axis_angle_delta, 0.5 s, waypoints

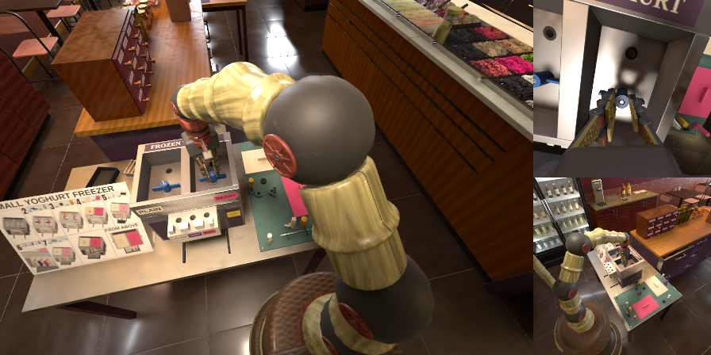R 541 264 267, -1 0 -100, 27 -96 0, 23. Base. Camera 48 179 887, 57 -12 -81, -21 -98 0

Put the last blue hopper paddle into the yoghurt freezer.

position: 0.0 0.0 -1.0; gripper: 0.1
base: 0.0 0.0 0.0
